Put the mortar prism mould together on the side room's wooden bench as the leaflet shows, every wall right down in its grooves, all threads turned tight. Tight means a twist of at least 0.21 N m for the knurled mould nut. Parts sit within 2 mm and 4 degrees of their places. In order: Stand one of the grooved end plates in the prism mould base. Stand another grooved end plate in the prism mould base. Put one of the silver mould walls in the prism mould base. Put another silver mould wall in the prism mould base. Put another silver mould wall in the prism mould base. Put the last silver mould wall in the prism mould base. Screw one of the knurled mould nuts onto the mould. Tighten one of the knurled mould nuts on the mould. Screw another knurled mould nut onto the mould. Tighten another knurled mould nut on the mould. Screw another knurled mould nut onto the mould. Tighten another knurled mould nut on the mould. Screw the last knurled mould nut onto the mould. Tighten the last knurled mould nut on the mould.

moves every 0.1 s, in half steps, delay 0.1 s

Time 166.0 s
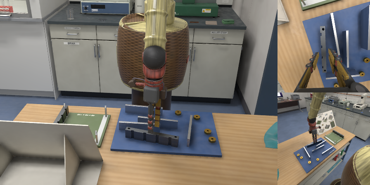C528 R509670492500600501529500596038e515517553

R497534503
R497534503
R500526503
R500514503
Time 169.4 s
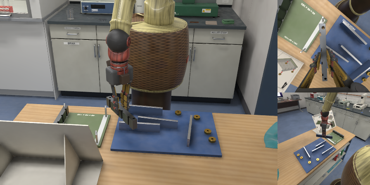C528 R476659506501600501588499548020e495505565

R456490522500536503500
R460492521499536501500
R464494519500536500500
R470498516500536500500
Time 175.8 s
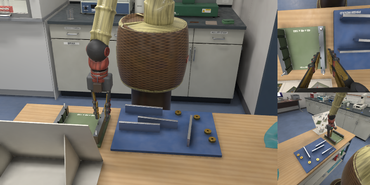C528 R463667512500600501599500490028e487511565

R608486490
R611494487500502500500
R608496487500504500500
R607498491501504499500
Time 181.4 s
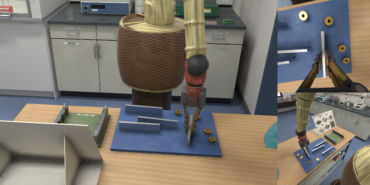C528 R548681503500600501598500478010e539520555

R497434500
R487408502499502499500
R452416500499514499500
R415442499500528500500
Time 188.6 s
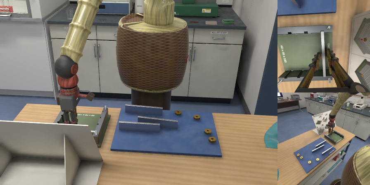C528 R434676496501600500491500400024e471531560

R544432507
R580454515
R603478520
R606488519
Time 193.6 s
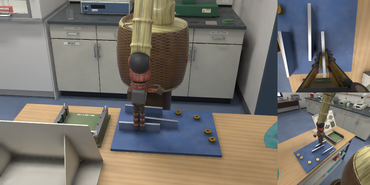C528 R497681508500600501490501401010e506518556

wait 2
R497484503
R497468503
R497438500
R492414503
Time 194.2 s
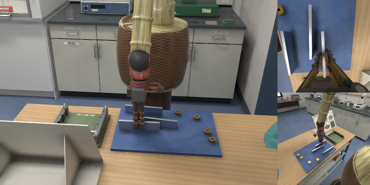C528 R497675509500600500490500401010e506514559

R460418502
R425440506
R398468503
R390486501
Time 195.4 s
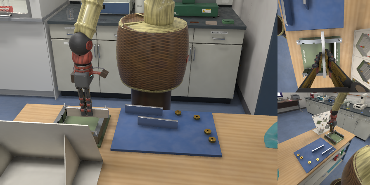C528 R440664509501600501490501401010e476514568

R455510503499498501500
R473516503
R490516502
R499510501
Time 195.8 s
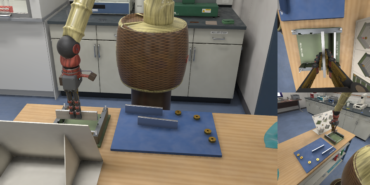C528 R434668509501600500491500400010e471519567

Re494510486
hold
R501494501
hold
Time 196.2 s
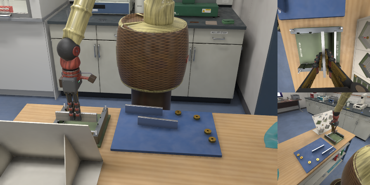C528 R434669509501600500491500400010e471519567

hold
hold
R506492500
R507492501
hold
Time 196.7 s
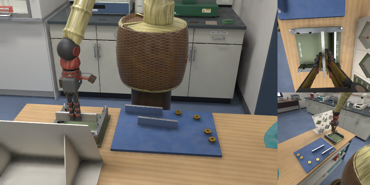C528 R434669509501600500491500400010e471519566

R504494501
hold
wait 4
R503496503
R504500501
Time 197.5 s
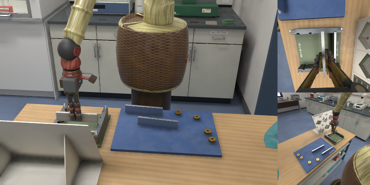C528 R435669509501600500491500400010e471519566

R504504501
R503502500
R501500501
R501500501
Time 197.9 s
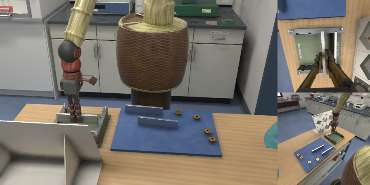C528 R435671508501600500491500400010e471521566

R503502503
R503502503
hold
hold
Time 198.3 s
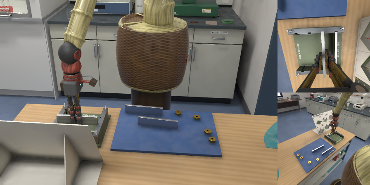C528 R435672509501600500491500400010e471522565

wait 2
R503504500
R503514500
R501522501
R501522501
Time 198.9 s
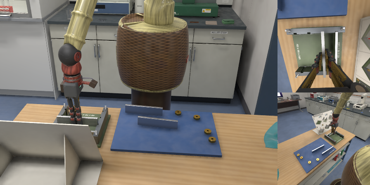C528 R435675509501600500491500400010e470525564

R501520501
R504514501
R504508501
R501508501500500500514
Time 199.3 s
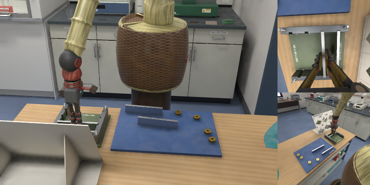C528 R435680509501600500491500400010e469528563

R501504501
hold
hold
hold
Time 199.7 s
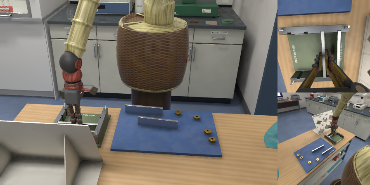C528 R435681508501600500491500400010e469529563

hold
hold
hold
hold
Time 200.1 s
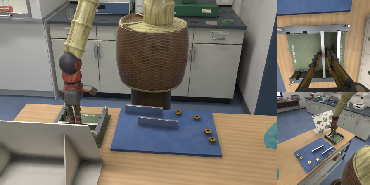C528 R435682508501600500491500400024e469529563

hold
hold
R501484501500500500504
R504466501
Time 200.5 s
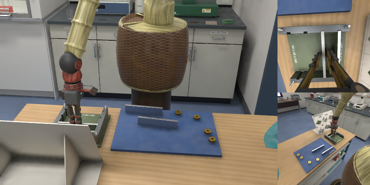C528 R435680508501600500491500400024e469529563

R507438501
R520422505
R554432505500502503500
R590458508501504501500
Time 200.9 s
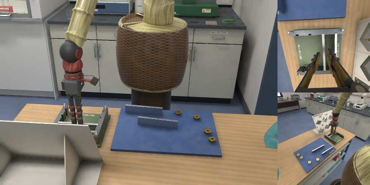C528 R439668509500600500490500400028e474517566

R610484509
R612494509501502499500
R613498512501504499500
R611496511
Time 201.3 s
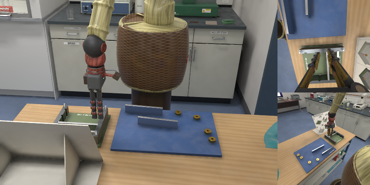C528 R465666511499600501487500401028e487510566

R611496511499504499500
R611498511499504499500
R611498511
R610498512501504499500
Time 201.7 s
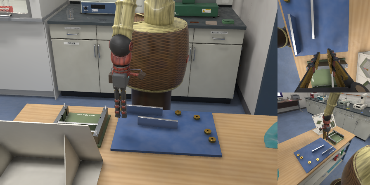C528 R486666513499600500485500401028e500506565

R605498511
R598500510500504497500
R586500509500504497500
R571502510
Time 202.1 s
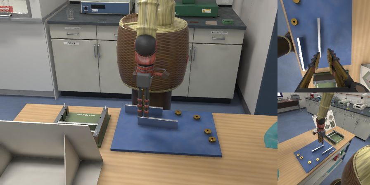C528 R508667515499600500482500402028e513505564

R556504507500502497500
R541506505500504497500
R526506504
R513506504
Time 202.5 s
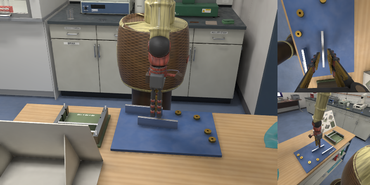C528 R516668516500600500481500402028e519505563

R504502504500500500500
hold
hold
hold
hold
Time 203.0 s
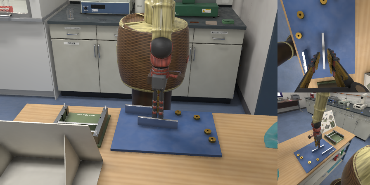C528 R517669516500600501481501402028e519506563

hold
R495498503
hold
hold
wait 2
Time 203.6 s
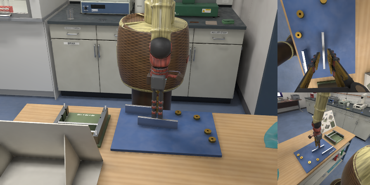C528 R516669516500600501481501402028e519506563

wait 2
R500506503
R499518504
R499532504
R499536501
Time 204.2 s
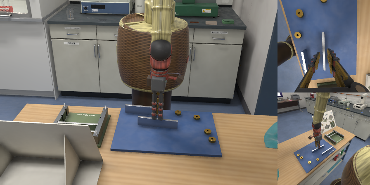C528 R516674516500600501481501402028e519509561

R499534501
R499528501
R499516501
R499508504
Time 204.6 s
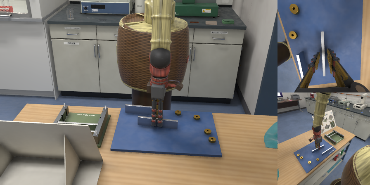C528 R516680516500600501481501402028e518514558

hold
hold
R499498501500500500472
hold
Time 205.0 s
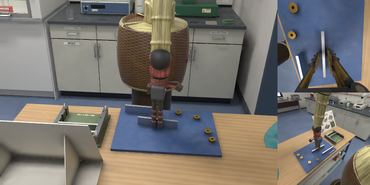C528 R516680516500600501481501402028e518515558

hold
hold
hold
hold
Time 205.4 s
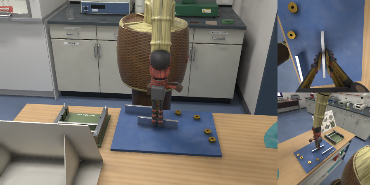C528 R516681516500600501481501402010e518515558

hold
hold
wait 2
R500482503
R499464504
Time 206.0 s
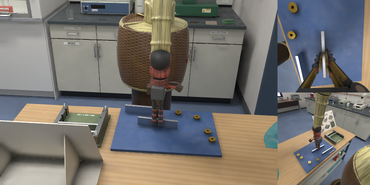C528 R516681516500600501481501402010e519515558

R496432502
R485410502
R451418504
R414446509500498500500
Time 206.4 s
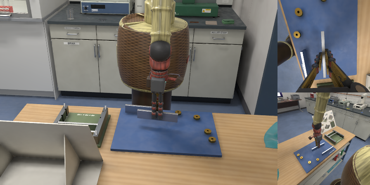C528 R514667516500600500481500402010e516503565

R392476510501496499500
R386488505500496500500
R384494507
R386494511499496501500
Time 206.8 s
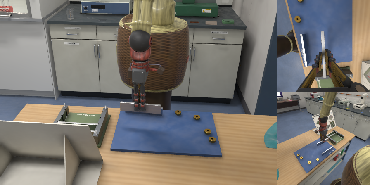C528 R489663518501600501483501401010e502502568

R386494511
R386492511500496503500
R386492508500496503500
R386494508
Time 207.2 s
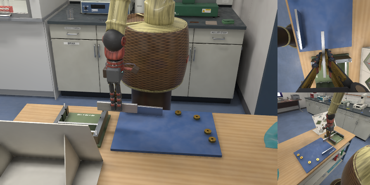C528 R466663520501600501486501401010e488505570

R390496509499498501500
R399494509499496501500
R411496506500496503500
R425500506500496503500
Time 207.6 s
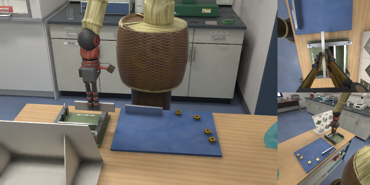C528 R444663521501600500488500401010e476508573

R448510504
R468518503499496501500
R486518501
R496510502
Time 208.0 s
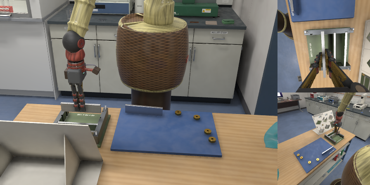C528 R435667521501600500490500400010e471513572

R501500501
Re494504486
hold
hold
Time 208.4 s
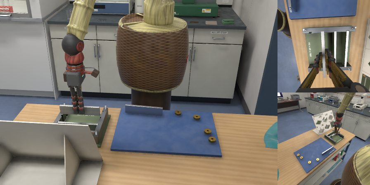C528 R435669521500600500491500400010e470514572

hold
hold
R503494503
hold
hold
